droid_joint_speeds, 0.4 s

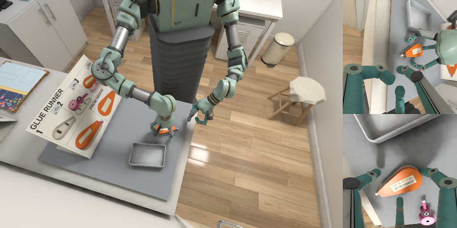R joints 70 39 -89 92 -135 95 8, 512 -224 37, 0 0 -100, -95 -30 0, 94, tips 0 -55 147, 52 30 147, -44 25 147. L joints 43 10 -46 89 -146 89 -57, 520 -91 89, 10 -66 -74, 11 -74 67, 9, tips 0 0 147, 16 -9 108, -16 -9 108. Torso joints 472. Base. Camera 864 -320 859, -46 16 -87, 29 96 3

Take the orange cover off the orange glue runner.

[0.00, 0.00, 0.00, 0.00, 0.00, 0.00, 0.00, 0.39, 0.000, 0.009, 0.000, 0.000, 0.000, 0.000, 0.011, -0.008, 0.000, 0.00, 0.00, 0.00, 0.00, 0.00, 0.00, 0.00, 0.94, 0.000, 0.000, 0.000, 0.000, 0.000, 0.000, 0.000, 0.000, 0.000, 0.000, 0.000, 0.000, 0.000]
